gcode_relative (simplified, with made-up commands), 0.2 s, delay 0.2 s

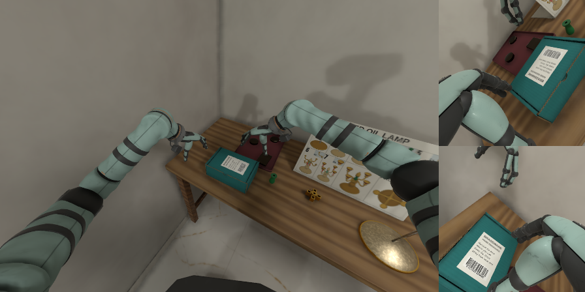R 564 -83 218, -9 8 -99, 48 88 2, 81, tips 13 -11 103, 18 88 105, 3 90 106. L 533 143 205, -1 -2 -100, -76 64 -1, 81, tips 13 10 103, 18 -89 104, 3 -90 105. Base. Head 5 37. Camera 129 8 611, 74 8 -67, 9 -100 -1

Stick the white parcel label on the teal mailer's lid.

M2
